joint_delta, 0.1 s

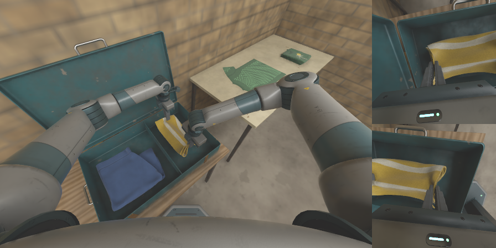R joints 78 19 -116 109 -120 63 -27, 500 -24 108, 11 9 -99, -79 -60 -14, 7. L joints 62 19 -77 68 64 -83 -5, 689 118 108, -1 0 -100, -80 -60 1, 6. Torso joints 875. Base. Head 0 54. Camera 131 0 810, 59 0 -81, 0 -100 0

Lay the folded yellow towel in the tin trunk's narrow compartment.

R484500489490481489505499 L492495485489495522501499 T499 B500500500
